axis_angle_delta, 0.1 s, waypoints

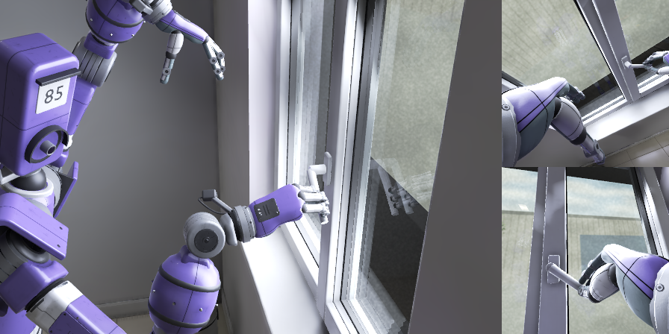R 596 -272 1329, 86 35 -38, 51 -45 73, 3, tips 15 39 123, 21 56 125, 4 57 125, -12 55 121. L 417 -3 1519, 0 0 -100, -100 0 0, 96, tips 15 12 123, 21 -106 124, 4 -106 125, -13 -107 122. Camera 265 -1039 1799, 24 87 -43, 96 -26 -1

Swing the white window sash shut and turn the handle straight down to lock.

right position: 1.0 3.8 -3.0; rotation: 1.00 0.03 0.04 27.8; gripper: 0.0; thumb: 0.0 0.4 -0.1; index: 0.0 -0.4 -0.1; middle: 0.0 -0.2 -0.1; ring: 0.0 0.0 0.0
left position: 0.3 0.1 -0.1; rotation: -0.45 0.89 0.04 0.1
